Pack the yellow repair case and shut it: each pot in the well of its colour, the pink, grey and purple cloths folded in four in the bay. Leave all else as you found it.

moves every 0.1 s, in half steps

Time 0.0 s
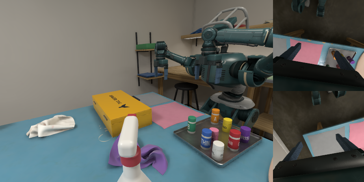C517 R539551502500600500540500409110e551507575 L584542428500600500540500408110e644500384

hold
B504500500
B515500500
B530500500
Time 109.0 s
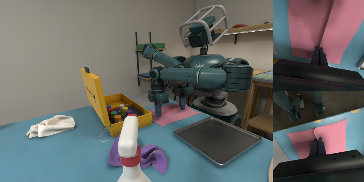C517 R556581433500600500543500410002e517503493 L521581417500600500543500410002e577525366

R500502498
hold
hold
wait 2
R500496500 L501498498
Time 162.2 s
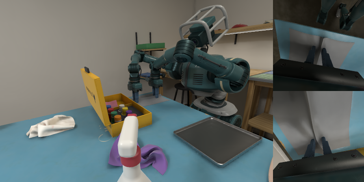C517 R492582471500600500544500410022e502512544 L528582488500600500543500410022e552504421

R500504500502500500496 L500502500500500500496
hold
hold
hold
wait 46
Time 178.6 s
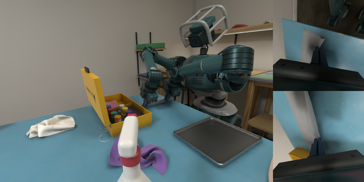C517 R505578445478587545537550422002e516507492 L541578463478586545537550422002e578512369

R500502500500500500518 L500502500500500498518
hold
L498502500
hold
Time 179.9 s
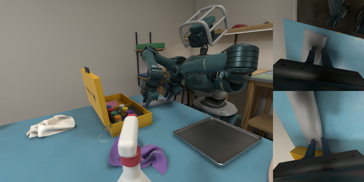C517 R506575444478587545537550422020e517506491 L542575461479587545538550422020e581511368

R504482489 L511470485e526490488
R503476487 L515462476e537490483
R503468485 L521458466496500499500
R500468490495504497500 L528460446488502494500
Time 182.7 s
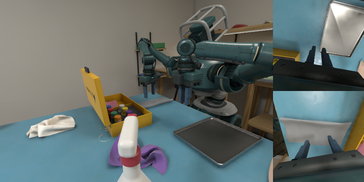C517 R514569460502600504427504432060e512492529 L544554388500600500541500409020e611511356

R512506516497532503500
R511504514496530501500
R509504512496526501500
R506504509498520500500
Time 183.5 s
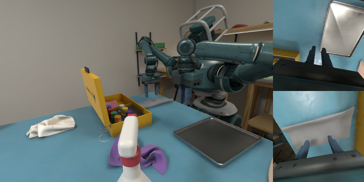C517 R518570464500600500410500456060e514489534 L544554388500600500541500409020e611511356

R500500502500502500500
hold
hold
hold
R501510496e504496491
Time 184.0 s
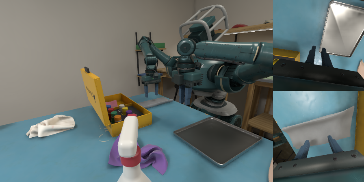C517 R518570464500600500410500457060e514489534 L544554388500600500541500409020e611511356

R501518494500498500500
R501524494
R503526493500498500500
R503528493
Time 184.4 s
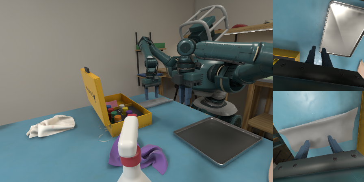C517 R518574463500600500410500456060e514490531 L544554388500600500541500409020e611511356

R502528491500498500500
R502526491
R503522493500498500500
R501514496
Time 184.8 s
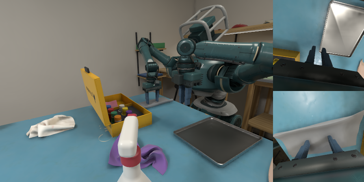C517 R518581461500600500411501455060e512492528 L544554388500600500541500409020e611511356

R500508498
hold
R500502500
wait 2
R500502500500500500493
hold
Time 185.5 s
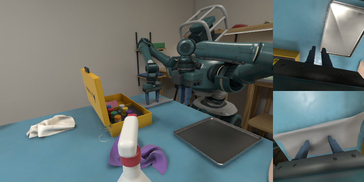C517 R518581461500600500411500455060e512492527 L544554388500600500541500409020e611511356

hold
hold
R500504500500500500494
hold
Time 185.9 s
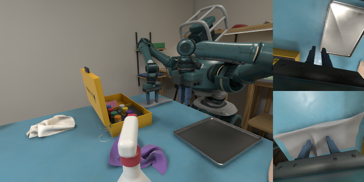C517 R518581461500600500411500455048e512492527 L544554388500600500541500409020e611511356

hold
hold
R500502500500500500494
hold
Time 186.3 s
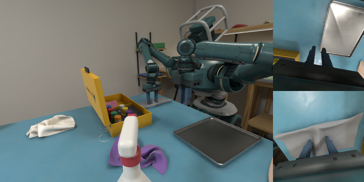C517 R518581461500600500411500455042e512492527 L544554388500600500541500409020e611511356

hold
hold
R500504502500500500494
hold
hold
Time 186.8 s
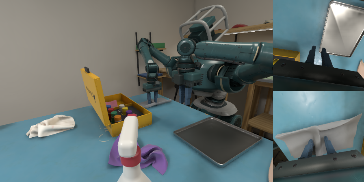C517 R518581461500600500411500455036e512492527 L544554388500600500541500409020e611511356

hold
R500502500500498500494
hold
hold
hold
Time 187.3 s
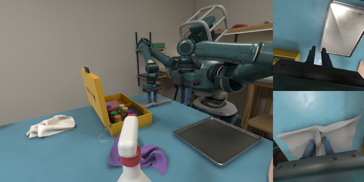C517 R518581460500600500411500454030e512492527 L544554388500600500541500409020e611511356

R500504502500500500494
hold
hold
hold
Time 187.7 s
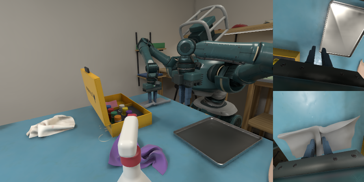C517 R518581461500600499411500454024e512492527 L544554388500600500541500409020e611511356

R500502500502500500493
hold
hold
hold
R500504502500500500494
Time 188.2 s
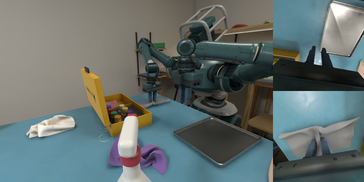C517 R518581461500600500411500454018e512492527 L544554388500600500541500409020e611511356

hold
hold
hold
R500502500500500500493
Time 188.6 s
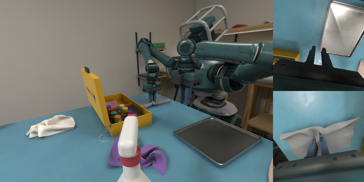C517 R518581461500600500411500454011e512492527 L544554388500600500541500409020e611511356

R500502500500500500493
R500504500500500500495
hold
hold
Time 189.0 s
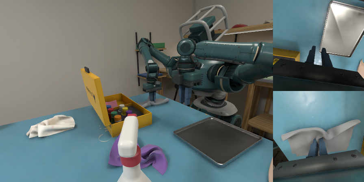C517 R518581460500600500411500454007e512492527 L544554388500600500541500409020e611511356

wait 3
R499496502
R499488502
R500474500
R500460500
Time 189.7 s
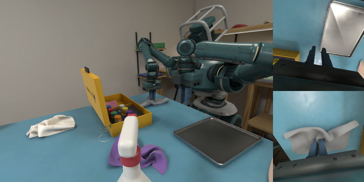C517 R518580461500600500411500454006e513491528 L544554388500600500541500409020e611512356

R500452500
R500450500
R500452500e515480511
R500452500
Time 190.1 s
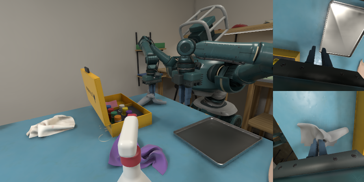C517 R518568461500600500411500454006e515488531 L544554388500600500541500409020e611511356

R500452500
R500452500
R500452500
R500452500
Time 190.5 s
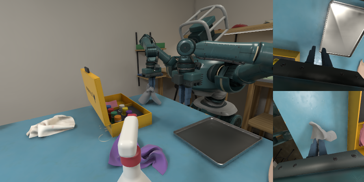C517 R518559461500600500411500454006e518485534 L544554388500600500541500409020e611511356

R500456500
R500460500
R500470500
R500480500e510492500
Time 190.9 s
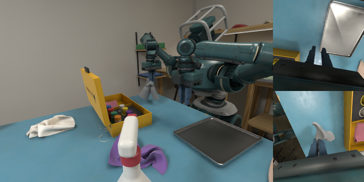C517 R518549461500600500411500454006e519483535 L544554388500600500541500409020e611511356

R500490500
hold
hold
hold
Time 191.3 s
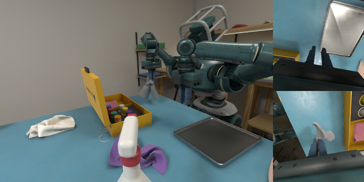C517 R518548461500600500411500454006e520483535 L544554388500600500541500409020e611512356

hold
hold
hold
hold
hold
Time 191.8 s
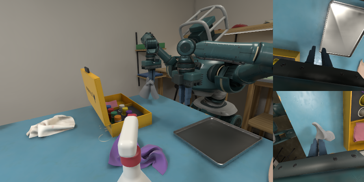C517 R518548461500600500411500454006e520483535 L544554388500600500541500409020e611512356

R500500500500506500500
R498500500500510500500
R497498503500516500500
R495498503500522500500
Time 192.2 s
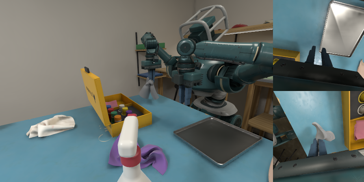C517 R518548461500600500409500459006e521482535 L544554388500600500541500409020e611512356

R493500506500528500500
R493500506500532500500
R493500506500534500500
R491500506500536500500
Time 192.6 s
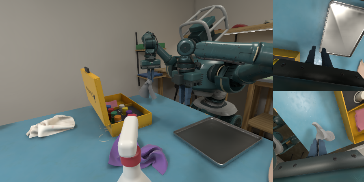C517 R516548462500600500402500483006e522481536 L544554388500600500541500409020e611512356

R491500506500538500500e515486503
R493498506500538500500
R493498506500536500500
R491500506500536500500
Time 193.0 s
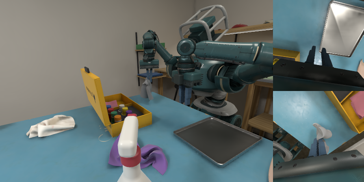C517 R515547463500600500401500510004e525479536 L544554388500600500541500409020e611511356

R491500506500538500490
R493500506500538500500e503498503
R493498506500536500500e496504507
R491500506500536500500e496504507
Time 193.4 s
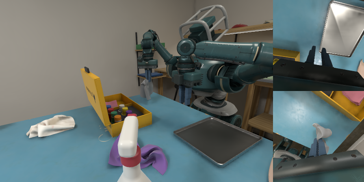C517 R513547465500600500407500538003e525478537 L544554388500600500541500409020e611511356

R491500506500536500500e496504507
R493500506500538500500e494506508
R493500506500538500500e497502505
R493500506500536500500e503498503
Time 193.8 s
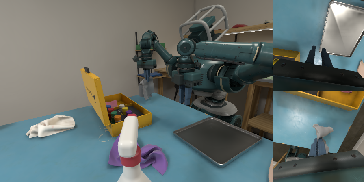C517 R512547466500600500419500559003e524479539 L544554388500600500541500409020e611511356

R493498506500536500500e499502506
R491498506500538500500e494506508
R491500506500538500500e497502505
R491500506500536500500e503498503
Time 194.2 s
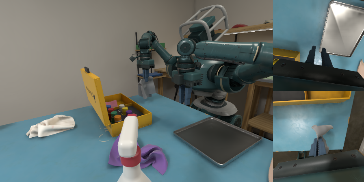C517 R510547467500600500441501581003e524479540 L544554388500600500541500409020e611511356

R493500506500536502500e501502504
R493500506500538500500e495506505
R493500506500538500500e495504505
R491500504500536500500e495504503
